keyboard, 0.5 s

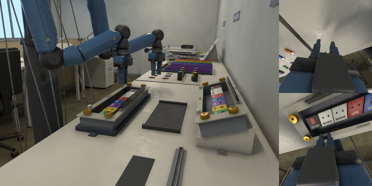R -75 224 999, 1 100 0, -41 0 -91, 14. L 107 236 1299, 0 100 0, -84 0 -54, 34. Base. Camera 1118, 0 27 96, 100 -2 0

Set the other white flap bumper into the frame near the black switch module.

R> a3 f1 w22 q10 j1 x4
